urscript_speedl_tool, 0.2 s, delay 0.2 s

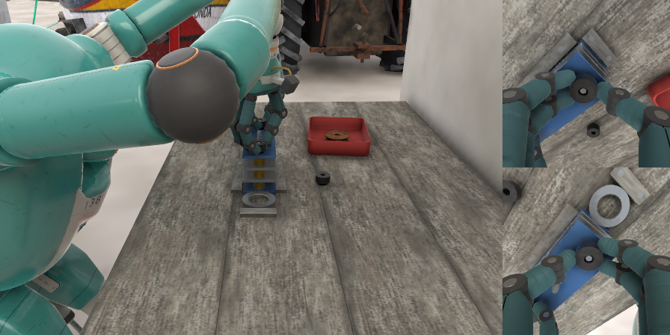R 10 288 738, -1 100 4, -74 2 -67, 20, tips 0 -18 144, 12 19 147, -12 18 146. L 14 289 859, -1 100 -4, 74 4 67, 18, tips 0 17 145, 12 -19 147, -12 -18 146. Base. Camera 385, -1 42 91, 100 2 0

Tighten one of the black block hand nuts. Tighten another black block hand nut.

speedl(in_tool([0.003, -0.001, -0.001, 0.00, 0.01, 2.10]), a=5) # right
rq_move(247) # right
set_thumb([0.000, 0.007, 0.001]) # right
set_index([0.000, 0.000, 0.000]) # right
set_middle([0.000, -0.005, 0.003]) # right
speedl(in_tool([-0.003, 0.001, 0.000, 0.00, 0.00, 2.10]), a=5) # left
rq_move(249) # left
set_thumb([0.000, -0.007, -0.003]) # left
set_index([0.000, 0.000, 0.000]) # left
set_middle([0.000, 0.005, -0.001]) # left
set_base([0.000, 0.000, 0.00])
